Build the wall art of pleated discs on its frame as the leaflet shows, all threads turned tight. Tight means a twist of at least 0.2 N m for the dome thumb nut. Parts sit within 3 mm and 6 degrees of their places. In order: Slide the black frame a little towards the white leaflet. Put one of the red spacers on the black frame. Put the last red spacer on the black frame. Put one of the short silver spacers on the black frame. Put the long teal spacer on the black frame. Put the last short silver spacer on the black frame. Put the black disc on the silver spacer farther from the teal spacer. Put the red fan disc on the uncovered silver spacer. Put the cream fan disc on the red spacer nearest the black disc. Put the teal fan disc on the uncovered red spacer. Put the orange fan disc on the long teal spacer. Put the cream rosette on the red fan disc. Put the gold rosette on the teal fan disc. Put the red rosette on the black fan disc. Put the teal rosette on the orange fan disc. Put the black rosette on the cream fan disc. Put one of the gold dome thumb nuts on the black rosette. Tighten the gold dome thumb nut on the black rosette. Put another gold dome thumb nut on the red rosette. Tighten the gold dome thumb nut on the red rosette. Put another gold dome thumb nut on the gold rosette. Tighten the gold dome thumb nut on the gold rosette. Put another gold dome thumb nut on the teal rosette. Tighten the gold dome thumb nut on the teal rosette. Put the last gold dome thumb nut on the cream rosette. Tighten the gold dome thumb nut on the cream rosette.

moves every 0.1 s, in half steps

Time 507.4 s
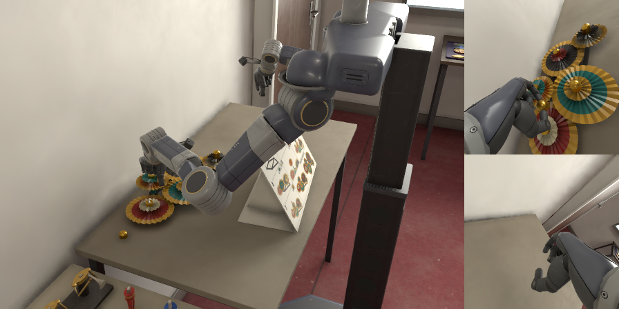C530 R529687687501600499486501599022t517521606i517573607m507543574r490540566l479539560e609651648 L440712569501600499532499405012t518472607i518436609m506455563r490458556l478458551e484658476

L466492568501464502500
L469494561501466502500
L474498551501472502500e483484557
L481504537499478503500
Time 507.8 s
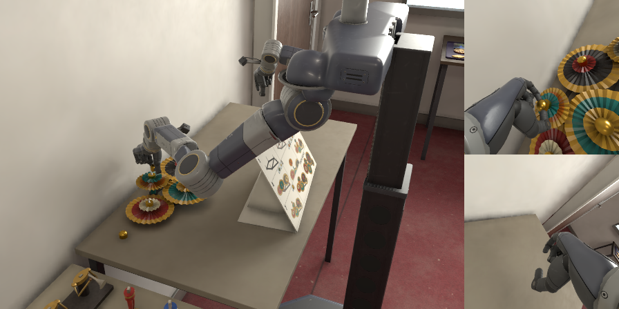C530 R529688687500600499486501599022t517521606i517573607m507543574r490540566l479539560e609651648 L433711583501600500554500416012t518472607i518436609m506455563r490458556l478458551e479655489

L489504519499486503500
L496502505
hold
hold
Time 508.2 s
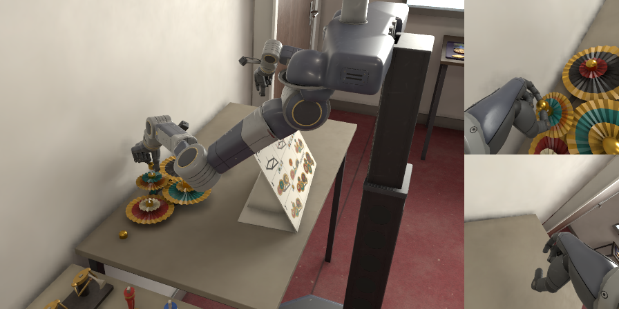C530 R529688687500600499486501599022t517521606i517573607m507543574r490540566l479539560e609651648 L432712586500600500559500419012t518472607i518436609m506455563r490458556l478458551e478654493

hold
hold
hold
L499502496
L498508494
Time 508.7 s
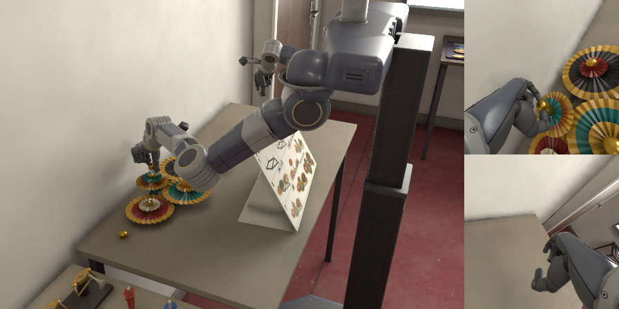C530 R529688687500600499485501599022t517521606i517573607m507543574r490540566l479539560e609651648 L431712586500600500559500419012t518472607i518436609m506455563r490458556l478458551e478654493

L497510492502500499500
L498508494
L498506494
L501506497
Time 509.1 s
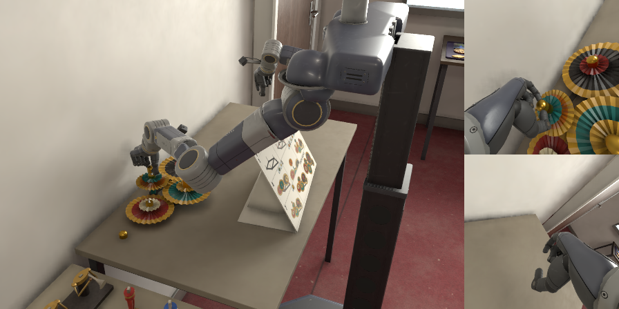C530 R529688687500600499485501599022t517521606i517573607m507543574r490540566l479539560e609651648 L431715585500600500559500419012t518472607i518436609m506455563r490458556l478458551e479655493

L501506497
L502504499
L502504496
L502504496
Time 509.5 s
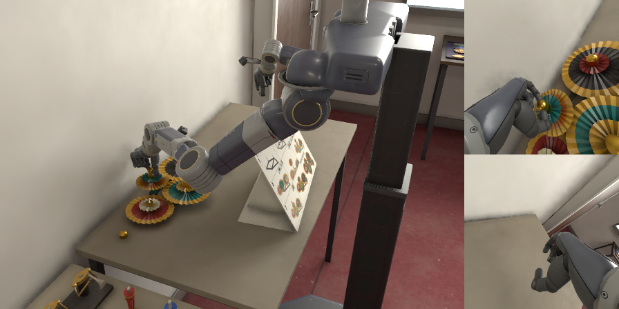C530 R529688687500600499485501599022t517521606i517573607m507543574r490540566l479539560e609651648 L431716585500600500559500419012t518472607i518436609m506455563r490458556l478458551e479656493

L501506497
L502504499
hold
hold
L502502499499528498500
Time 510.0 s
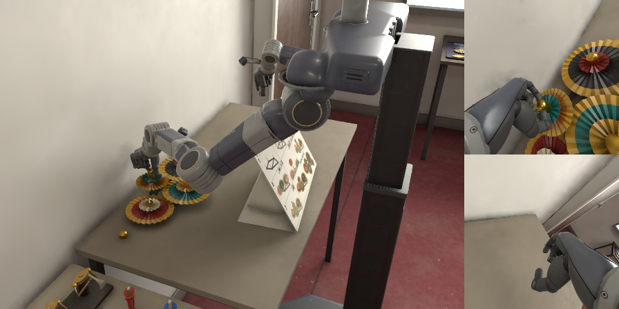C530 R529687687500600499485501599022t517521606i517573607m507543574r490540566l479539560e609651648 L431717585500600500559500419012t518472607i518436609m506455563r490458556l478458551e480656493

L502502499499554498500
L502502499500564500500
L502502499500568500500
L502502499500572500500
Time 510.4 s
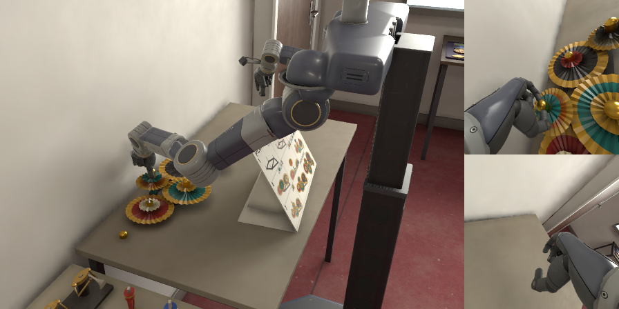C530 R529687687500600499486501599022t517521606i517573607m507543574r490540566l479539560e609651648 L430717585501600500518499402012t518472607i518436608m506455563r490458556l478458551e478653498

L503502501501570502500
L503500501501546502500
L502500499500518500500
hold
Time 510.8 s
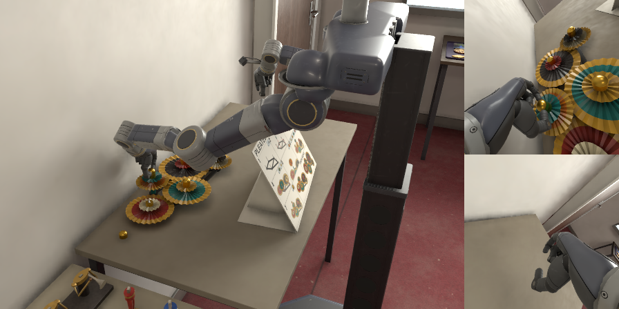C530 R529688687500600499485501599022t517521606i517573607m507543574r490540566l479539560e609651648 L430717586500600500484500401012t519472607i518436608m506455563r490458556l478458551e477649508

L503500498
L503500498500500500500
Lt499496498i501508496r500499500
L503500498500498500500t499498500i500503499
L502500499500492500500t500501500i500499500r500501500
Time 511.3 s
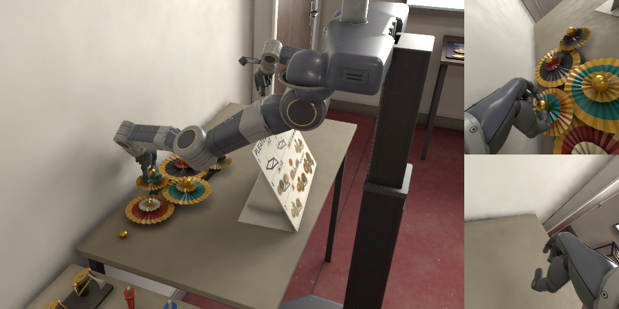C530 R529687687500600499485501599022t517521606i517573607m507543574r490540566l479539560e609651648 L431717586500600500484500401012t518472607i518436608m506455563r490457556l478458551e477649508

L501502497500468500500t500502500i500498500r500501500
L501502494500440500500t500504500i500497500e503524436
L503500493500428500500t500504500i500496500
L504498495500430500500t499504500i499495500m500501505r500501502l500501501
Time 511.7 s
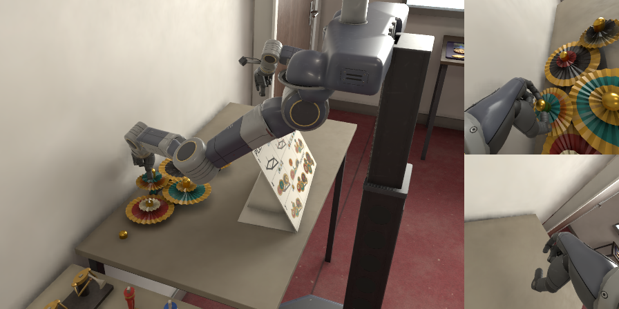C530 R529688687500600499486501599022t517521606i517573607m507543574r490540566l479539560e609651648 L430718585500600499515499401016t518476607i518433609m506455563r490458556l478458551e477653497

L503496498500432500500t499501499i499496499m500502507r500501506l501502505
L503498498502432499500m500502508r500501505l500502504
L501498497502430499500m500500506l501502506
L499498496500428500500m500499504r500500502
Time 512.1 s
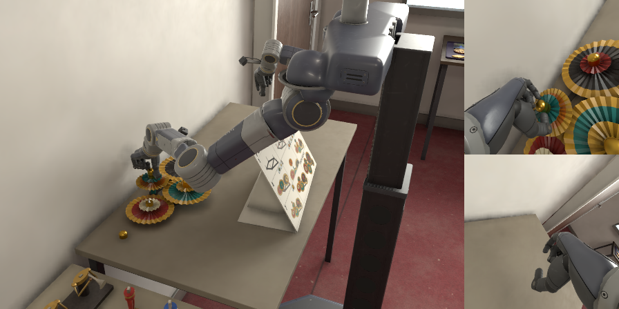C530 R529687687500600499486501599022t517521606i517573607m507543574r490540566l479539560e609651648 L431717585501600500567500425019t517477606i517429608m506457571r490459561l478460556e479655493

L502498496500420500500i500501500m500499503r500500502l501500504e510512537
L502498496500410500500r500500502l500500502
L502498496498402501500r500500502
L502500496498396501500r500500502e512488598
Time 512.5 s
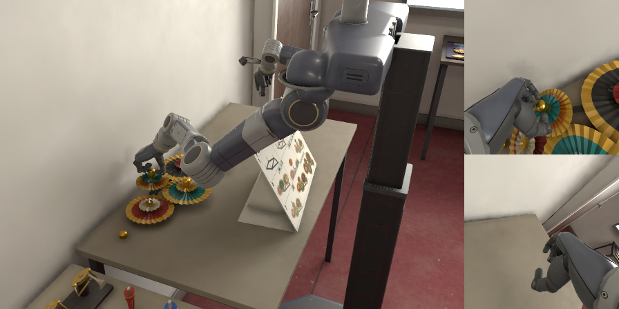C530 R529687687500600499485501599022t517521606i517573607m507543574r490540566l479539560e609651648 L431717585501600500598499482019t517477606i517430608m506456574r490459564l478461559e482658504

L503498498498396501500r500500502
L503498498499400498500
L505498497499424498500
L505498497498464501500
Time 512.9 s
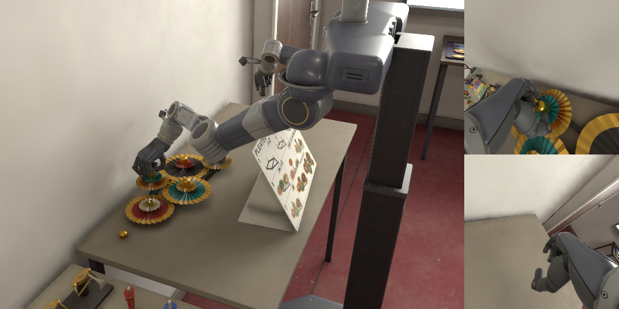C530 R529688687500600499485501599022t517521606i517573607m507543574r490540566l479539560e609651648 L431717585500600500587499549019t517477606i517430608m506456574r490459566l478461559e486652526

hold
hold
hold
hold
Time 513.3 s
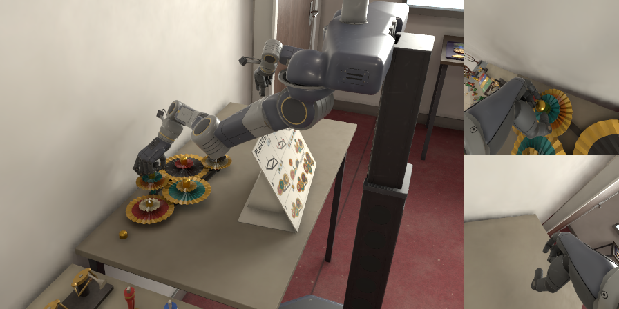C530 R529687687500600499485501599022t517521606i517573607m507543574r490540566l479539560e609651648 L431717584500600500585500553019t517477606i517430608m506456574r490459566l478461559e486651528

L503498501502502499500t500496500i500504500
L503498498502504499500t500488500i501511500
L502498496500506500500t500498500i501502499
L502498496500506500500t500497499i500503498m500500497r500500498l501499498
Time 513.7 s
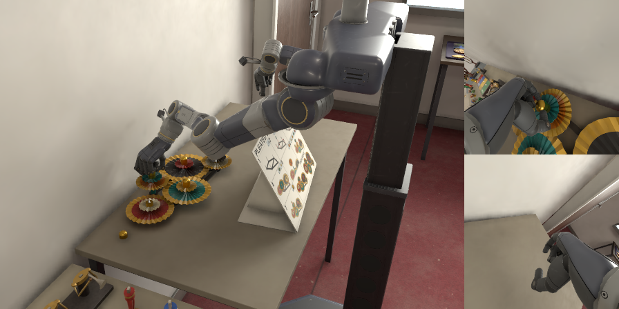C530 R529688687500600499486501599022t517521606i517573607m507543574r490540566l479539560e609651648 L432717585500600500586500550012t517472607i517434608m506456574r490459566l478461559e486652526

L502500496500506500500t500496497i501505496r500500497
L501498497500512500500t500494498m500500497l501499497
L501498497500544500500t501493498i501507498m500500497r500500497e483514449
L498498497500578500500m500500497r500500497l500500498
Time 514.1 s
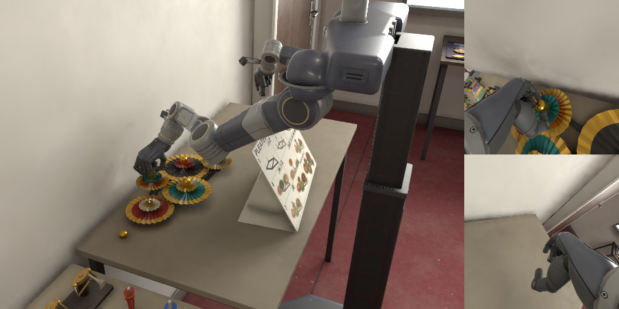C530 R529688687500600499485501599022t517521606i517573607m507543574r490540566l479539560e609651648 L432717585500600500594500535011t517472606i517434607m506456570r490459562l479460556e484654520

L498498497502594499500i501508498m500500497l500500498
L498500497502598499500m500500497r500500497l500500498e486516406
L499500498500598500500m500500497l500499498
L500500500501596502500e486492435
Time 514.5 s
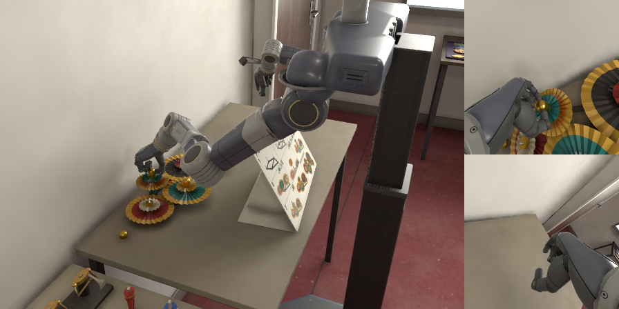C530 R529687687500600499485501599022t517521606i517573607m507543574r490540566l479539560e609651648 L431717585501600499593499464011t518472606i517435608m506456566r490459559l479460554e481657500

L500500500503586501500m500500497r500499498l500499498
L500500500502578499500
L500500500500570500500
L500500500500564500500m500499499r499499499l500499499
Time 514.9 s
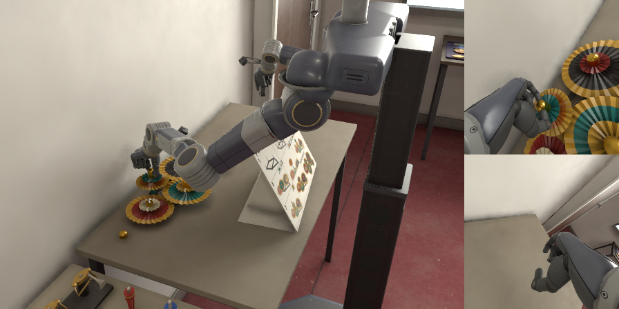C530 R529687687500600499485501599022t517521606i517573607m507543574r490540566l479539560e609651648 L431717585500600500556500417011t518472606i517435608m506456564r490459557l478459552e478654493

L500500500500562500500
L500500500500562500500
L500500500500564500500
L501500502500564500500
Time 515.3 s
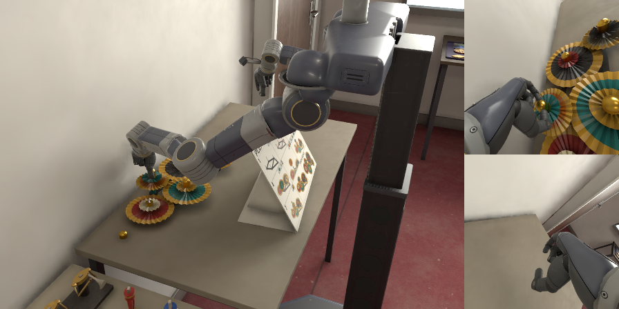C530 R529687687500600499486501599022t517521606i517573607m507543574r490540566l479539560e609651648 L431717585500600499512499401012t519472606i517435608m506455563r490458557l478458551e477652499

L501500502502542499500
L503500501502516499500t498492497r500499499
hold
hold
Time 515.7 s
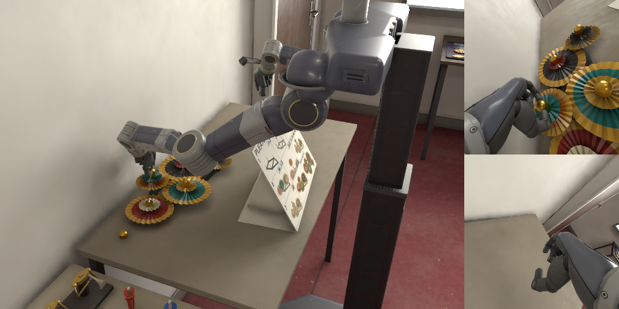C530 R529687687500600499485501599022t517521606i517573607m507543574r490540566l479539560e609651648 L431717585500600500493500400012t519472606i517435608m506455563r490457556l478458551e477650504

L501498497500500500500
hold
hold
hold
L502500499500498500500t499495498i501505498
